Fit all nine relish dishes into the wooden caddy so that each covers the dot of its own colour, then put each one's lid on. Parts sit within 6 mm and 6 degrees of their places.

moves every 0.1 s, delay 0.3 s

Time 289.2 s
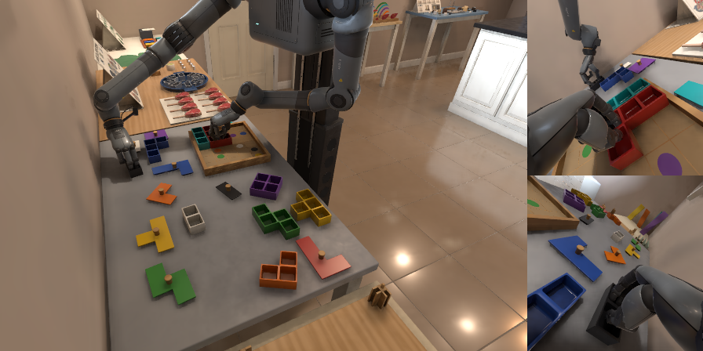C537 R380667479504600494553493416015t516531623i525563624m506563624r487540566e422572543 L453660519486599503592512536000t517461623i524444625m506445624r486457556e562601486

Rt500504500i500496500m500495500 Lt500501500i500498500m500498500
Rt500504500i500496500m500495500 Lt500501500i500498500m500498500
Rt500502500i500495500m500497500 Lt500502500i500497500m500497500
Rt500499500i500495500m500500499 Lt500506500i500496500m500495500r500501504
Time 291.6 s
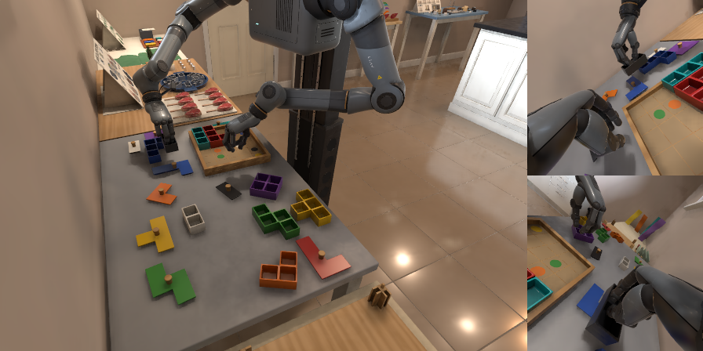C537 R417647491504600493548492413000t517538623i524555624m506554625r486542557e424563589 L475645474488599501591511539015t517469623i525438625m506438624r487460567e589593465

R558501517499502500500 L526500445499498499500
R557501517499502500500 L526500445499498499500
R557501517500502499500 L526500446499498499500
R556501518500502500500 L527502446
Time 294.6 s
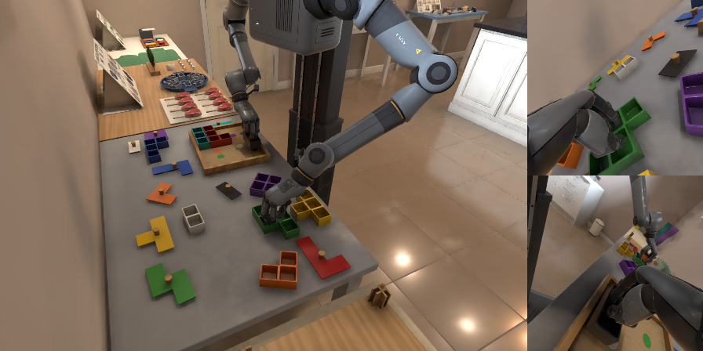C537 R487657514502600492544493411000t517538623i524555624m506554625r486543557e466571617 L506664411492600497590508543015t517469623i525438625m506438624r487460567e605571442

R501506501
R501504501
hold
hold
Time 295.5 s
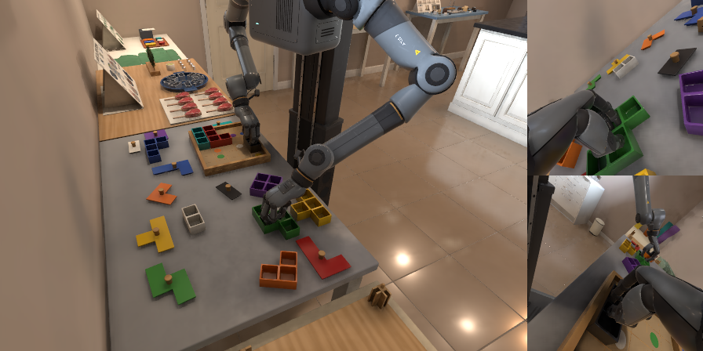C537 R488661514502600492544492411000t517538623i524555625m506554625r486543557e466573615 L506665411492600497590508543013t517469624i525440625m506438625r487460567e605572443

Rt500498500i500502500m500502500 Lt500497500i500500499m500505500
R500501500t500495500i501505500m500507500r500499502 Lt501493498i500506498m500503498
Rt500494500i501506500r500499505 Lt503480492i499512495m500508495r500500498
Rt500497500i501506500r500498506 Lt504470486i499518493m500514492r500500497
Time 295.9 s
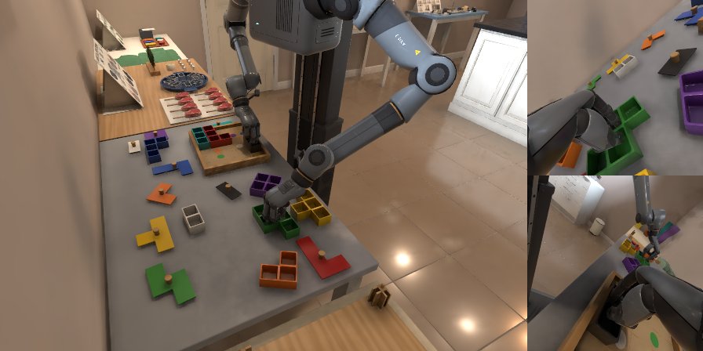C537 R488661514502600492544492411004t517536623i524557625m506556625r486543557e466573615 L506665411492600497590509543003t516464624i524445626m506444625r487460567e605572443

Ri500502500r500498506 Lt505467483i498519491m500515491r500500497
R500499500r500499505 L500499500i498520491m500516491r500500497
R500495500 L500494500t505468484r500500497
R500491501i500499500r500500502 L500488500r500500497
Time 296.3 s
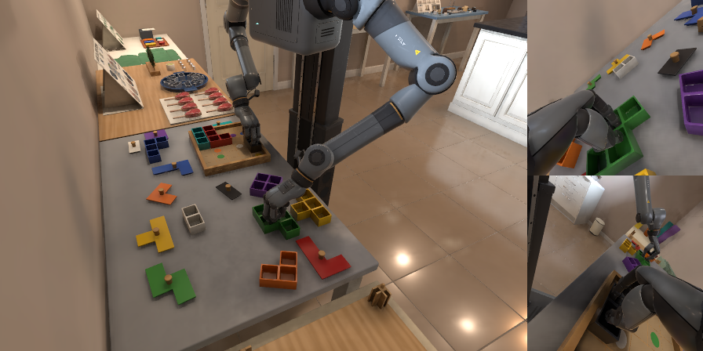C537 R488662514502600492544493411016t517531623i525563625m506563625r487541561e466573615 L506665411492600497590508543000t516462624i524446625m506445625r487460565e605572443

R501485501 L500481500r500500497
R499480500 L499475501
R489472496500501500500 L494469509500505500500r500499497
R475468493501503500500e485489503 L488468520500512500500
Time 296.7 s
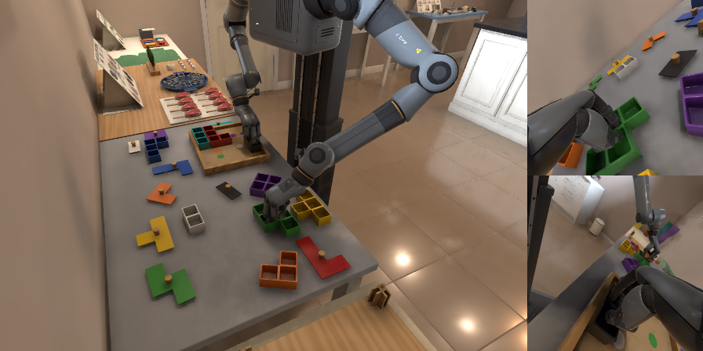C537 R488659514502600492544492411016t517531623i525563625m506563625r487540566e466572616 L506663411492600497590508543000t516462623i524446625m506446624r487460561e605570442

R458474488502504500500e475491497 L480476534500520500500
R445484485502506500500 L474485544500526500500r500499499
R438493483501507500500 L471492547500528500500
R436498483501507500500 L471497548501529500500e467497466
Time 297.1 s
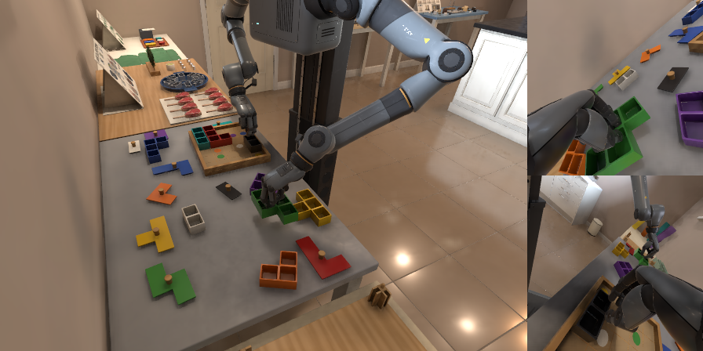C537 R481647512501600493541493409016t517531623i525563625m506563625r487540566e459567617 L503649418492600498594509532000t516462623i524446625m506446624r487459558e606559432

R436499483501507500500 L471500548501529501500e460499465
R437499483501507500500 L472500549501529501500
R437499483502507500500 L472499549501529500500
R437499483502507501500 L471499549501529500500
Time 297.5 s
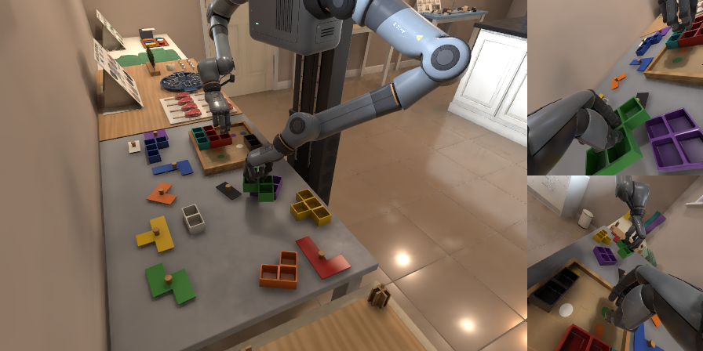C537 R457644506501600495534495406016t517531623i525563625m506563625r487540566e448565613 L492646436491600500600509496000t516462623i524446625m506446624r487458557e598558422

R442499485501506501500 L470499549501529500500
R450499487501506500500 L470500549501529500500
R462499490501505500500 L470499550501530500500
R474499493501503500500 L471499549500529500500
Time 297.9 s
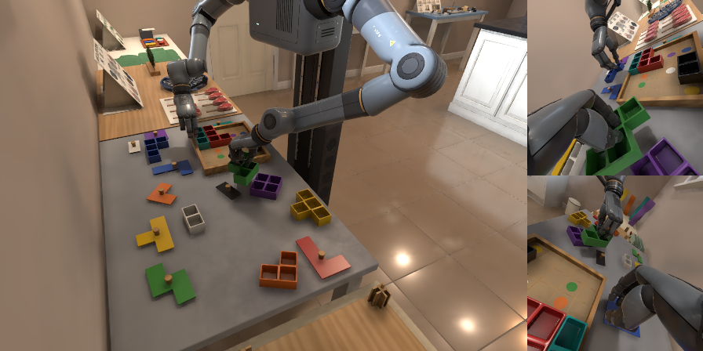C537 R427644497500600498523498403016t517531623i525563625m506563625r487540566e433564601 L479647460492600505586510451000t516462623i524446625m506446624r487458557e569559407

R486499497 L474501545500526500500
L477503539501523500500
L483506528501517500500
L488507518500511501500
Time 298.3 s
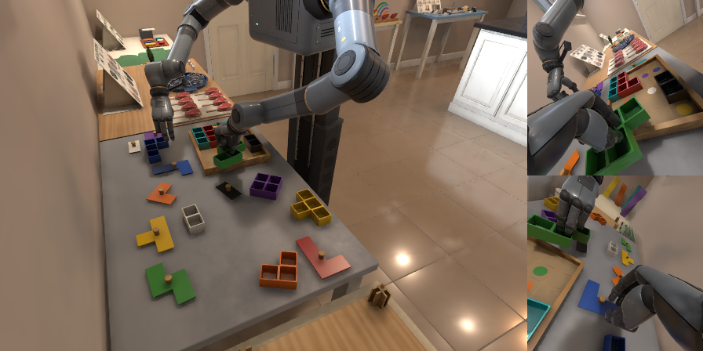C537 R413644493501600500517500402016t517531623i525563625m506563625r487540566e430564597 L468647478494599508562510422000t516462623i524446625m506446624r487458557e542556403

L495505509
L499502502
L500501499500500500500
hold
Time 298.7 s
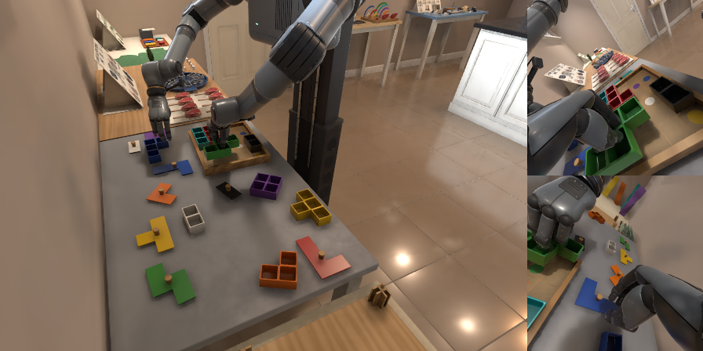C537 R412644493501600500517500401016t517531623i525563625m506563625r487540566e429564596 L460650492496599510539511408000t516462623i524446625m506446624r487458557e513548410

hold
L500500501
hold
hold
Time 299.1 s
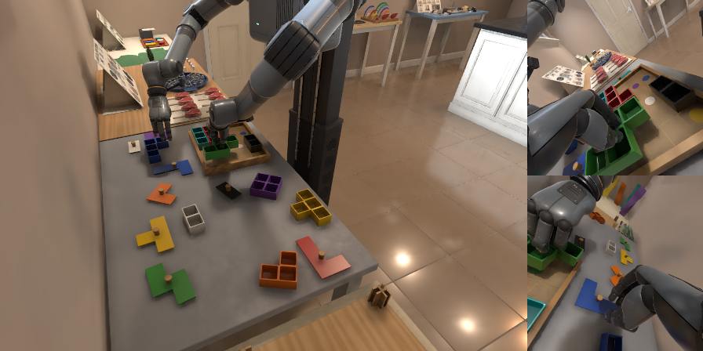C537 R412644493500600500517500401016t517531623i525563625m506563625r487540566e429564596 L460650491496599510539511408000t516462623i524446625m506446624r487458557e512548410

Lt507468484r500499499
hold
hold
L501501502501500499500
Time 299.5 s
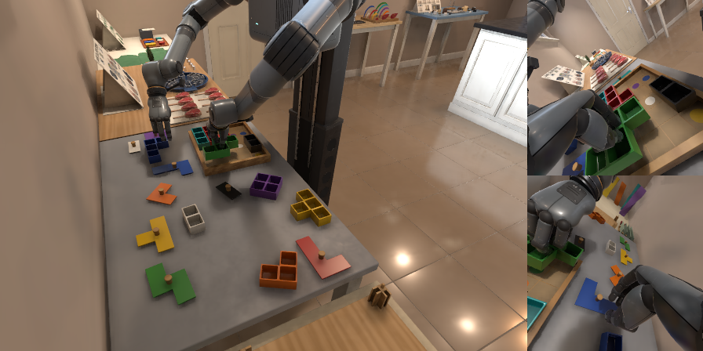C537 R412644493500600500517500401016t517531623i525563625m506563625r487540566e429564596 L460650492496599510539511408000t516462623i524446625m506446624r487458557e513549410

L502503502501501498500
L502505502
L501507501
L501509500
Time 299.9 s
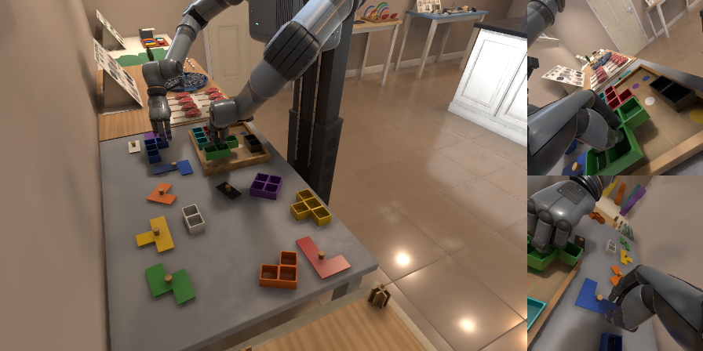C537 R412644493500600500517500401016t517531623i525563625m506563625r487540566e429564596 L460651492497599511539511408000t517462623i524446625m506446624r486457556e511547411

L500509500
L500509500
L500510500
L500509499
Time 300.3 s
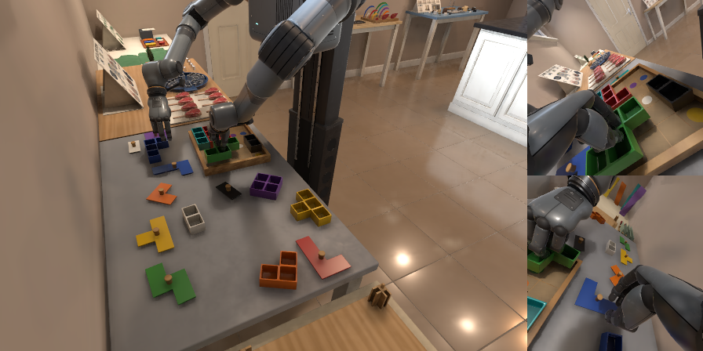C537 R412644493500600500517500401016t517531623i525563625m506563625r487540566e429564596 L461654492498599511538511408000t517462623i524446625m506446624r486457556e510549412

L500508498
L500506498
L500504499
hold
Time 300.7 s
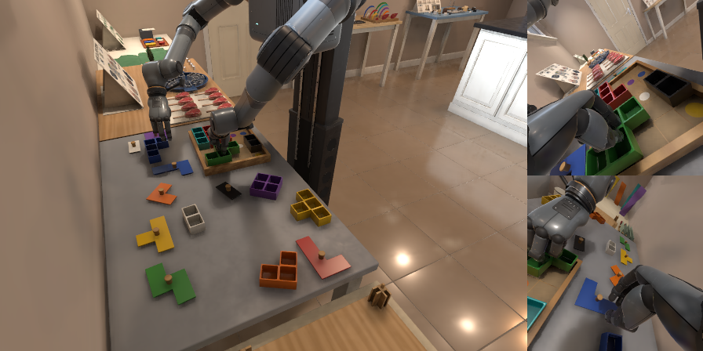C537 R412644493500600500517500401016t517531623i525563625m506563625r487540566e429564596 L461658492498599511538511408000t517462623i524446625m506446624r486457556e509551414

L500500500
hold
hold
Lt504475489i499515493m500511494
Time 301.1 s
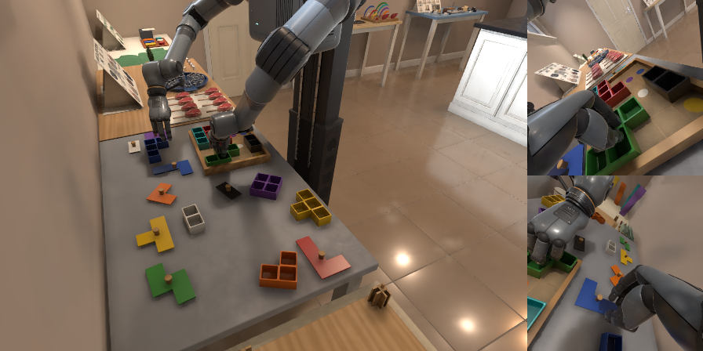C537 R412644493500600500517500401016t517531623i525563625m506563625r487540566e429564596 L461660492498599511538511408000t517462623i524446625m506446624r486457556e508552414

L500499500t501491497i500505498m500504498
Lt500501500i500499500m500499500
Lt500501500i500499500m500499500
Lt500501500i500498500m500498500
L500499500t500501500i500498500m500498500
L500495500t500505500i501494500m500495500r500501502
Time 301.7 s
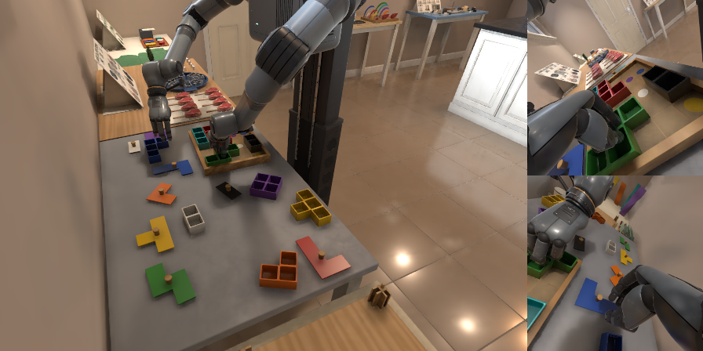C537 R412644493500600500517500401016t517531623i525563625m506563625r487540566e429564596 L461660492498599511538511408002t516464624i524445625m506445625r486457556e508552414

L500491500t501507500i501493500m500495500r500501505
L500486500t501504500m500496500r500501506
L502481499500499500500t500501500i500498500r500501505
L511475493500494500500t500499500i500500499r500501505
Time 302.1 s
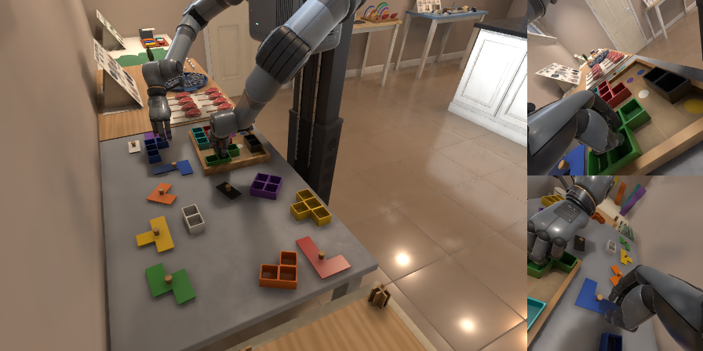C537 R412644493500600500517500401016t517531623i525563625m506563625r487540566e429564596 L461659492498599511538511408010t516467624i525440625m506440625r486458557e508552414

L522473485500488500500r500501504
L533479475500481500500t500499500r500501503
L542488468500475500500
L547496464499473500500
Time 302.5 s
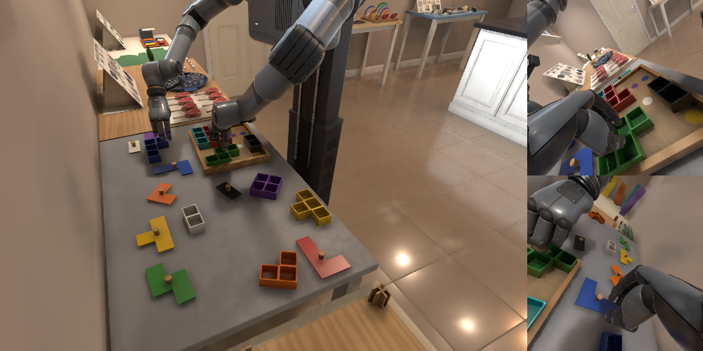C537 R412644493501600500517500401016t517531623i525563625m506563625r487540566e429564596 L463650490497599511543511411016t517470624i525437625m506438625r487459564e516550409

L548500463499472500500
L546504464499472500500
L545507466499473499500e578491528
L540514471499477499500
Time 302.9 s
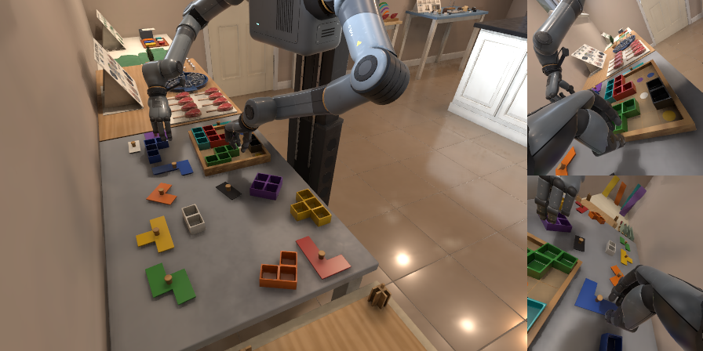C537 R412644493500600500517500401016t517531623i525563625m506563625r487540566e429564596 L480644476494599509572511432015t517469624i525437624m506438625r487460566e557559404

L533522476499481500500
L522525484499487500500
L512524492499493500500
L504516497
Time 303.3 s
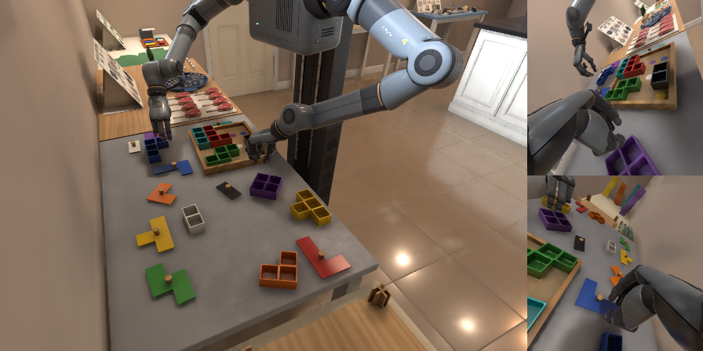C537 R412644493500600500517500401016t517531623i525563625m506563625r487540566e429564596 L499650460492600505593509465015t517469624i525437624m506438625r487460566e595558420

L501507500
L500502500
hold
hold
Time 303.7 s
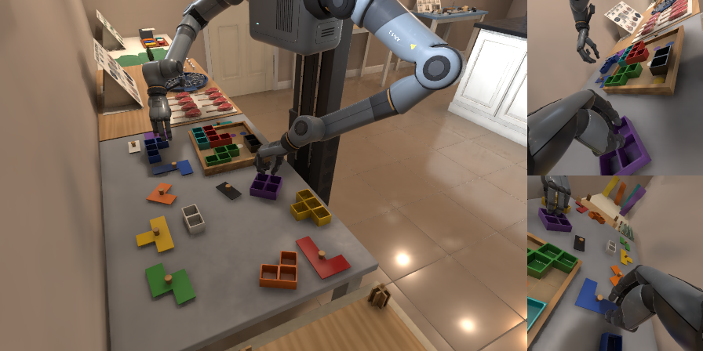C537 R412644493500600500517500401016t517531623i525563625m506563625r487540566e429564596 L502656458492600503595509471015t517469624i525437624m506438625r487460566e598562425

hold
hold
L500504500501499499500
L500508500
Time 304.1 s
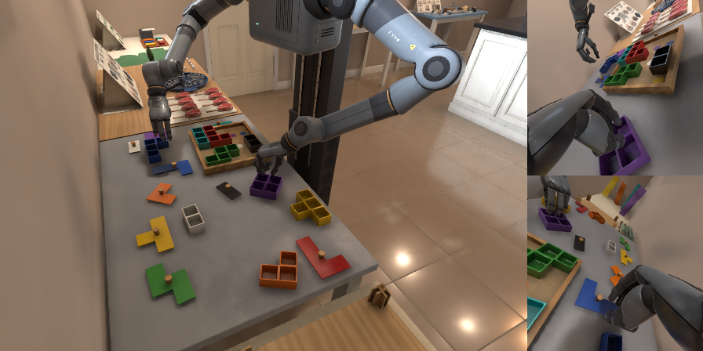C537 R412644493500600500517500401016t517531623i525563625m506563625r487540566e429564596 L502657458492600503595509471015t517469624i525437624m506438625r487460566e599562425

L500511499
L501513500
L501513500
L500511500
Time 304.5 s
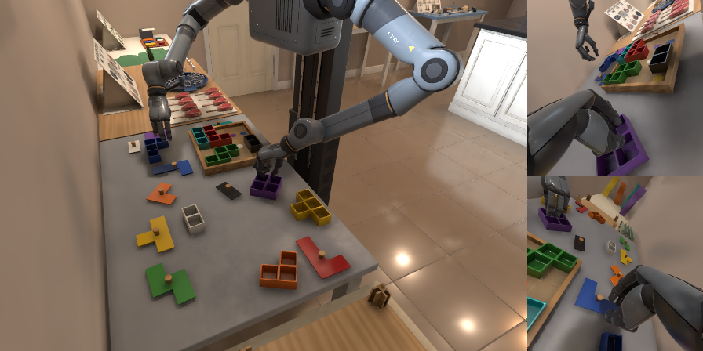C537 R412644493500600500517500401016t517531623i525563625m506563625r487540566e429564596 L502660458492600504596508472015t517469624i525437624m506438625r487460566e598564426

L499507500
L500504500
L500501500500499500500
hold
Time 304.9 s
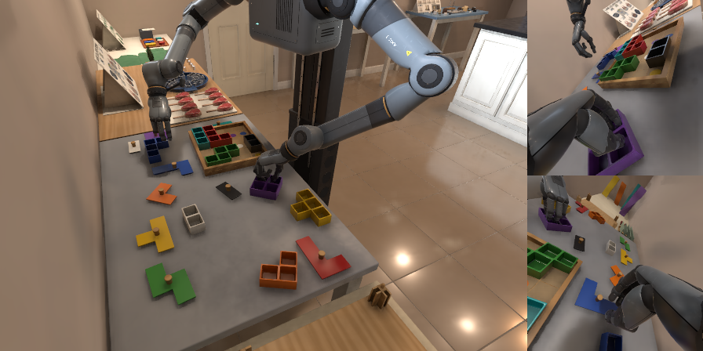C537 R412644493500600500517500401016t517531623i525563625m506563625r487540566e429564596 L502664458492600504596508472015t517469624i525437624m506438625r487460566e597567428

hold
Lt500496500i500502500m500503500
Lt500494500i500504500m500505500
Lt500494500i500504500m500506500
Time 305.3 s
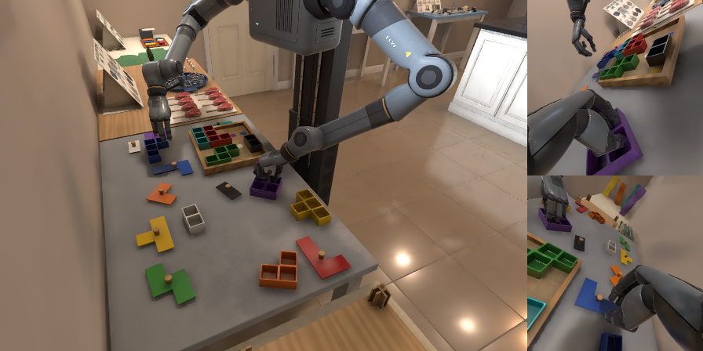C537 R412644493500600500517500401016t517531623i525563625m506563625r487540566e429564596 L502665458492600504596508473015t517469624i525437624m506438625r487460566e598567429

Lt500494500i500504500m500506500
Lt500495500i500504500m500506500
Lt500500499i500504500m500501499
R501500499 Lt500500499i500505500
R504500492500499500500 L500496500t501490497i500502499m500506497
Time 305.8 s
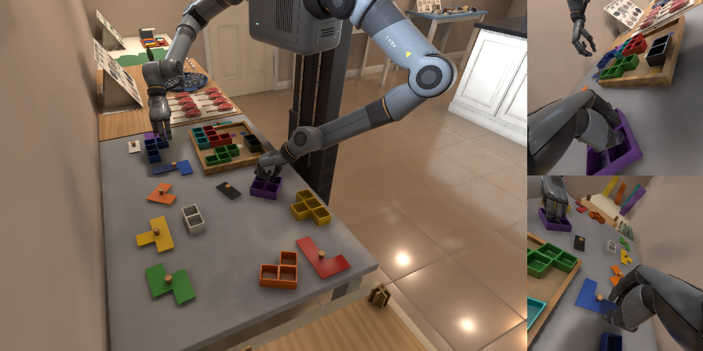C537 R412644493500600500517500401016t517531623i525563625m506563625r487540566e429564596 L502665458492600504596508473004t517463624i524442625m506443626r487460566e598567429

R508500482499498500500 L500489500t503477492i499507496m500512495r500500498
R514501467499497500500 L500481500t504466485i499513494m500516492r500500497
R519501455499495500500 L499475501500501500500t505466483i499516493m500518491
R522500447499494500500 L494469511500504500500m500518490r500500497
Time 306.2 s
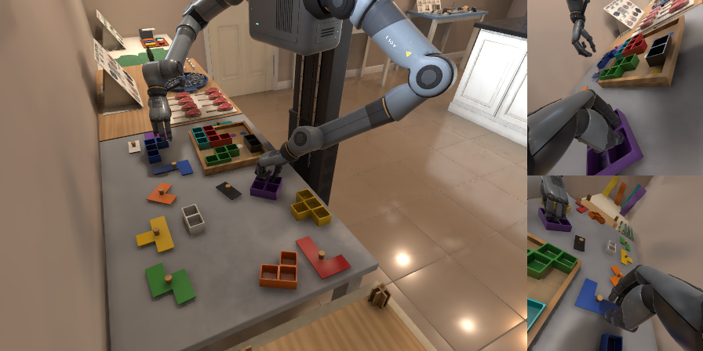C537 R413644491500600499518499402016t517531623i525563625m506563625r487540566e429566594 L502663458492600504596508473002t517463624i524444625m506444625r487460566e598566428

R524501444499494500500 L489468524500508501500i499517493r500500497
R525501443499494500500 L482476540500512501500r500500497
R524500444499494500500 L476486553500516500500
R524500444498494500500 L473493560500518500500r500499497
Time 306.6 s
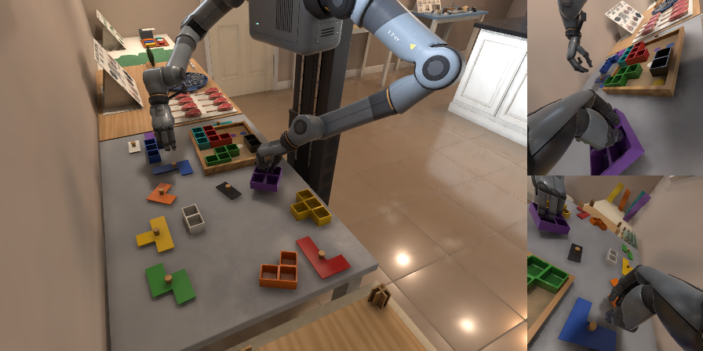C537 R420644474501600498524498403016t517531623i525563625m506563625r487540566e428574582 L501654460492600504595508471000t517460623i524444624m506445625r487460563e598561424

R524501443498494499500 L473497560501518500500
R524500443499494499500 L473499560501518500500e443533499
R525501444499494500500 L474499560501519501500r500499498e437530504
R524507446498495500500 L473499560501519501500e434527509
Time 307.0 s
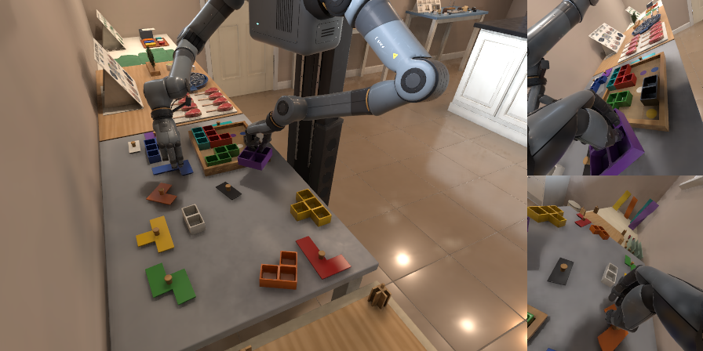C537 R433645446502600497534497406016t517531623i525563625m506563625r487540566e429582554 L490647484493600506585509448000t517460623i524444625m506445625r487459559e579572419

R521513450498495500500 L473499560501518500500e432522515
R516519462498496500500 L473499561501518500500e430516521
R510523475498498500500 L473499560501517501500e431509526
R504524488 L474500556501516501500e437503528
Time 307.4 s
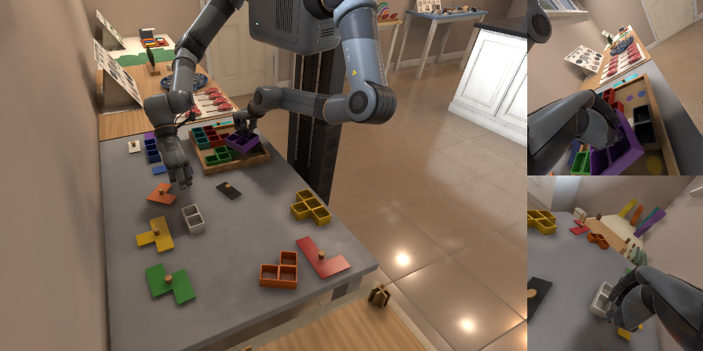C537 R442646425503600496542495409016t517531623i525563625m506563625r487540566e433581535 L480647507494599508570510429000t517460623i524444625m506445625r487458557e558582421

R501519495498500500500 L477502549501514500500
R500511499 L483505536501511500500
R500504500 L489506523502507501500
L494504511
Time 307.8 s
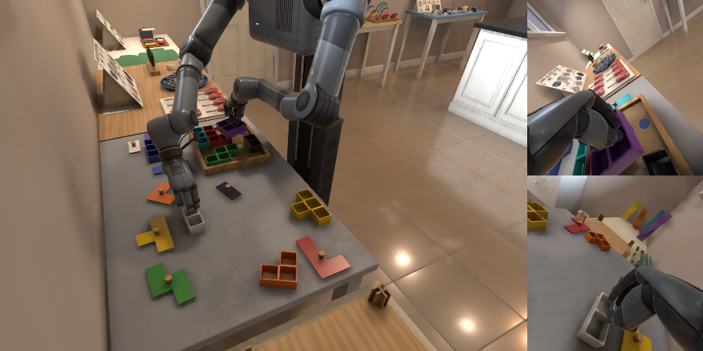C537 R448655412503600495546494411016t517531623i525563625m506563625r487540566e441579519 L470647532496599510549511413000t517460623i524444625m506445625r487458556e529587431

R501501500 L498502503
hold
R500501500 L499500499500500500500
L499500500
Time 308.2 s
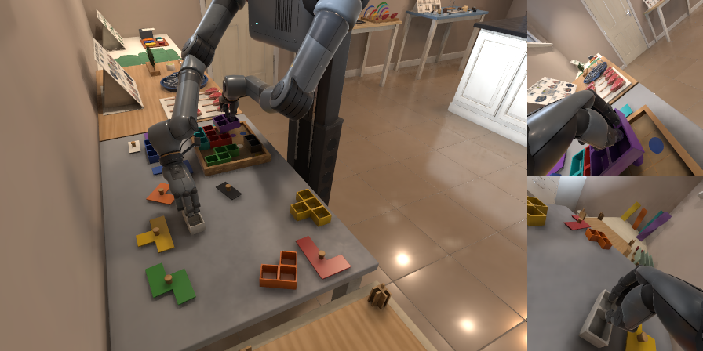C537 R448658412504600494546493411016t517531623i525563625m506563625r487540566e443579517 L464649544497599512538512408000t517460623i524444625m506445625r487458556e517586439

hold
hold
hold
R500503500500499500500 L501500500499501503500
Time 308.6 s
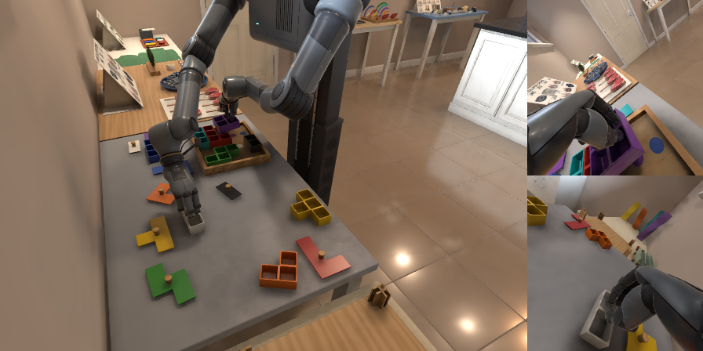C537 R448659412503600494546493411016t517531623i525563625m506563625r487540566e443579517 L464650543497599512538512408000t517460623i524444625m506445625r487458556e516586439

R500507501 L502501501497503506500
R500510501500499500500 L502501501496504507500
R500511501 L502502501497504507500
R500511500 L502505500498503505500
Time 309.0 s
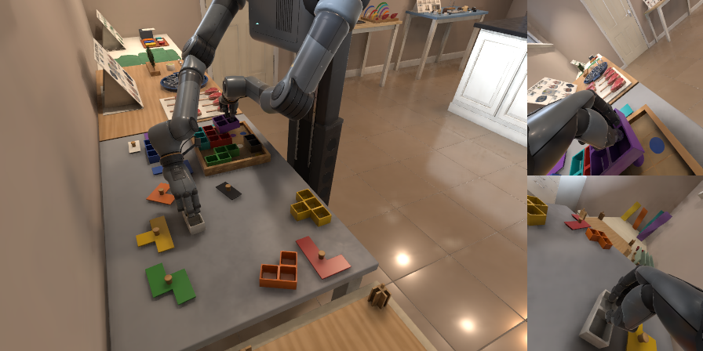C537 R448659412504600494546493412016t517531623i525563625m506563625r487540566e443579517 L464650543495599511537512408000t517460623i524444625m506445625r487458556e517586439

R500510499 L501507499
R500507499 L499508497
R500503500 L498509495t505468484i499517492r500499500
L499510497
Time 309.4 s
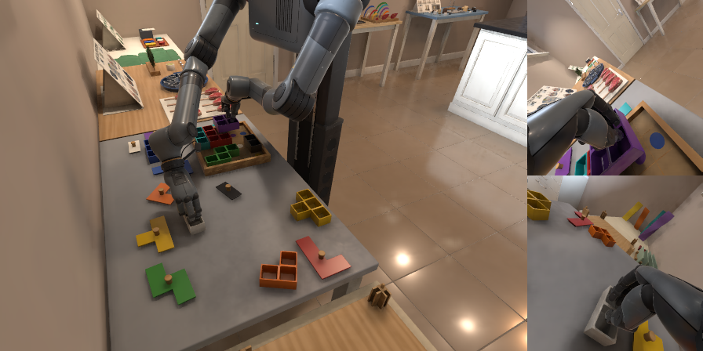C537 R448665412504600494547493412016t517531623i525563625m506563625r487540566e447579513 L465652543486599507531511406000t517460623i524444625m506445625r487458556e518587440

L500510499
R500500500 L500510501
L500509502
L500506501
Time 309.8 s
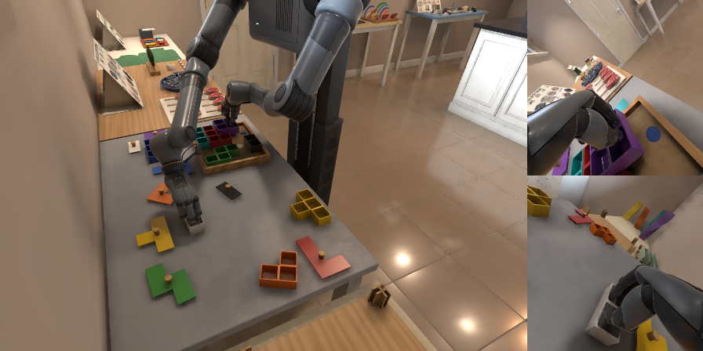C537 R448666412504600494547493412016t517531623i525563625m506563625r487540566e447579513 L464655542486599507531511406000t517460624i524444624m506445625r486457556e519588440

L500503501
hold
hold
hold
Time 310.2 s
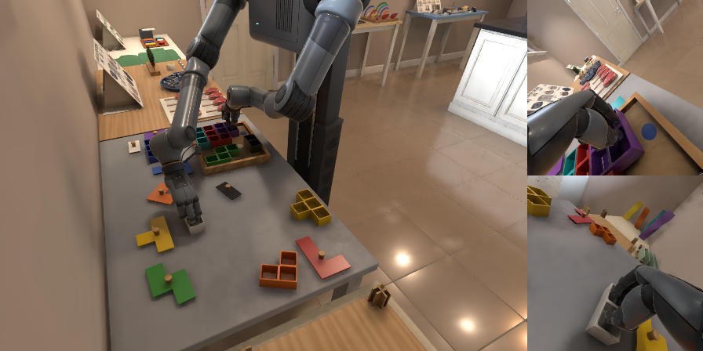C537 R448666412504600494547493412015t517531623i525563625m506563625r487540566e448578512 L464659542486599507531511406000t517460624i524444624m506445625r486457556e519589442

Rt500505500i500495500m500494499 L500500500t502483494i499509497m500509496
Lt500499500i500501500m500501500
Ri500495500m500494500 Lt500501500i500499500m500499500
Rt500504500i500495500m500495500 Lt500501500i500498500m500498500
Rt500504500i500495500m500495500 Lt500501499i500498499m500498499
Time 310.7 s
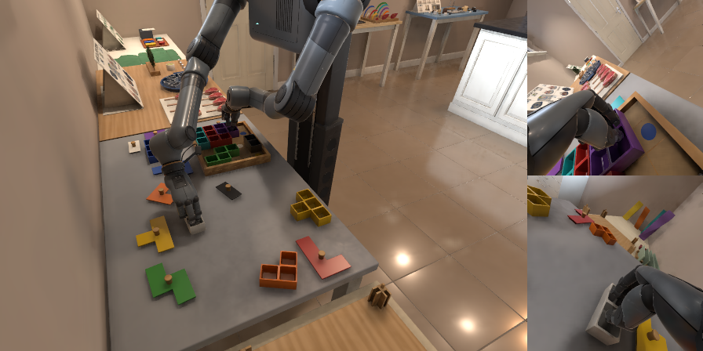C537 R448666412504600494547493412011t517533624i525560625m506560625r487540566e448578512 L464660543486599507531511406001t517461624i524444625m506445626r486457556e519589442

Rt500499500i499494500m500500499 Lt500502499i500497499m500498499
Rt502512496i500495498m500494497r500500499 Lt500507499i501493500m500494499r500501504
Rt503525490i499490495m500489494r500500497 Lt500506500i501492500r500501505
Rt505534483i499486492m500485492 Li501493501m500497500r500501505
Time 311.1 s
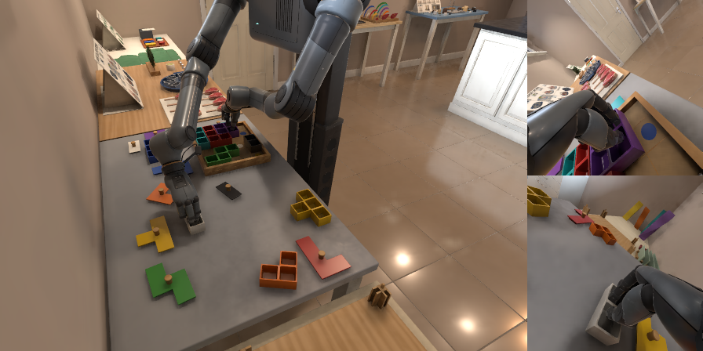C537 R448666412504600494547493412003t516536624i524555625m506555625r487540566e448578512 L464660543486599507531511406005t517463624i525441624m506442625r486457556e519589442

Rt505531484i499484492r500500497 Lr500501505
Rt505531485i499483492m500485492r500500497 L500497500r500501505
Rr500500497 L500493500r500501504
Rr500500497 L500488500i500501500
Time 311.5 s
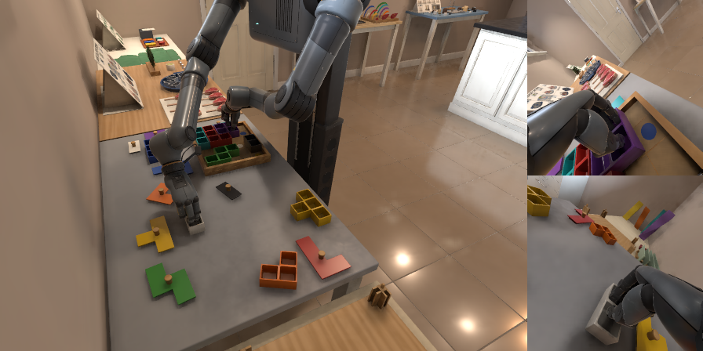C537 R448666412504600494547493412000t517539623i524555625m506554624r487540564e448578512 L464660543486599507531511406017t517469623i525433624m506437625r487459562e519589442

L500483500i500504500
Rr500501497 L502478493500497499500i500505500
L506474481500491499500
L511476465500484499500
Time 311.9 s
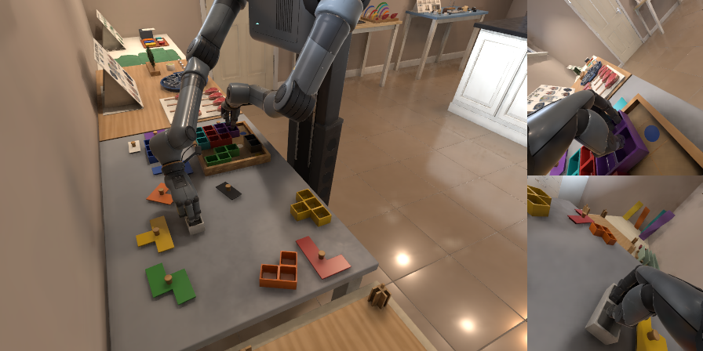C537 R448666412504600494547493412000t517539623i524555624m506554624r487540560e448579512 L464656543486599507531511406018t516470623i525433625m506437625r487460566e519588441

Rr500501499 L516485451500477499500
L518493443500474499500
L518498440500473499500
L517500440500472499500
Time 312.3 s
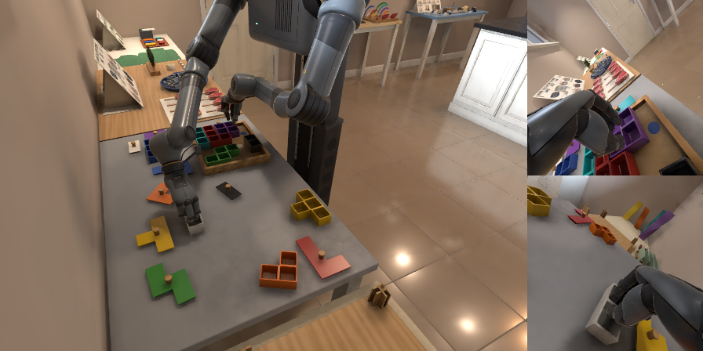C537 R447666412504600494547493412000t517539623i524555624m506554624r487541557e448579512 L467646532487599505547511412016t516470623i525437625m506437625r487460567e527588434

L517501440500472499500
R499497501 L518502440499472499500e560485498
R500492500 L518502440499472499500
R500485500 L517501440500473500500
